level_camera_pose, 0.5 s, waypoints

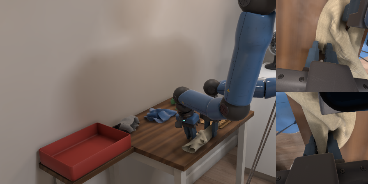R 302 686 1345, 0 100 0, -77 0 64, 25. L 210 686 1322, 21 96 17, 74 -5 -67, 17. Base. Camera 702, -2 33 94, 100 5 0
R576672586500600500423500564025 L552672580521596517574495433017 B500500500

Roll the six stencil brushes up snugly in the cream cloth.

R575672586500600500423500564023 L553672580521597516574495433007
